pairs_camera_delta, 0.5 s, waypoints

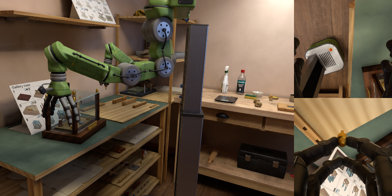R -310 -101 1713, -21 97 11, 51 21 -83, 8, tips 18 -13 146, 18 11 146, -18 4 146, -18 -6 146. L -351 76 970, -4 97 23, -87 -14 47, 126, tips 18 74 147, 18 -74 147, -18 -74 147, -18 74 147. Base. Camera 1356, 4 -97 -23

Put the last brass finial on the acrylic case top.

R: position x=-102 y=-12 z=-145 rotation rx=+1.6 ry=-35.4 rz=-8.0 grip=-8 thumb thumb_x=+0 thumb_y=+12 thumb_z=-5 index index_x=+0 index_y=-17 index_z=-9 middle middle_x=+0 middle_y=-16 middle_z=-9 ring ring_x=+0 ring_y=+16 ring_z=-8 | L: position x=+0 y=+0 z=+0 | base forward=+0 left=+0 turn_left=+0.0
